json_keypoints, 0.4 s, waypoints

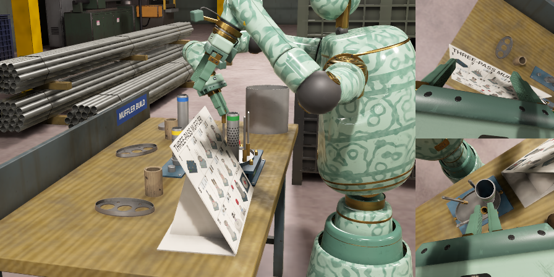R 464 32 218, -47 16 -87, 32 95 0, 13. L 442 449 388, 50 16 -85, 30 -95 0, 110. Base. Camera 131 1660 602, 22 -94 -28, -97 -23 -1
{"right": {"points": [521.1, 12.0, 321.7, 459.2, 16.3, 217.7, 469.6, 47.1, 217.8]}, "left": {"points": [382.6, 429.6, 490.5, 462.0, 386.8, 388.1, 422.7, 510.7, 388.3]}, "base": [0.0, 0.0, 0.000]}

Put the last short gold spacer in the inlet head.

{"right": {"points": [521.0, 12.1, 249.5, 459.7, 17.8, 145.5, 469.1, 45.8, 145.7]}, "left": {"points": [382.7, 429.3, 490.5, 462.1, 386.5, 388.1, 422.7, 510.4, 388.4]}, "base": [-0.1, 0.0, 0.000]}
